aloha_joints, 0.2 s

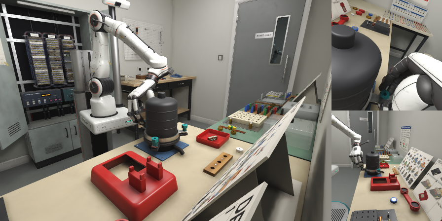R joints -27 1 127 -65 81 125, 489 38 91, 26 -2 -97, -7 -100 0, 17, tips 19 47 176, 34 84 178, 9 86 177, -14 57 86, -30 57 78. Torso joints 465. Base. Camera 1122 -361 361, -74 61 -29, 63 77 1
[-0.466, 0.011, 2.219, -1.141, 1.407, 2.175, 0.12, 0.019, 0.047, 0.176, 0.034, 0.084, 0.178, 0.009, 0.086, 0.177, -0.014, 0.057, 0.086, -0.030, 0.057, 0.078, 0.465, 0.000, 0.000, 0.000]

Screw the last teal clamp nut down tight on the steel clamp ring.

[-0.433, 0.207, 1.977, -1.068, 1.736, 2.305, 0.01, 0.023, 0.061, 0.172, 0.032, 0.076, 0.175, 0.008, 0.083, 0.176, -0.014, 0.058, 0.082, -0.030, 0.058, 0.075, 0.465, 0.000, 0.000, 0.000]
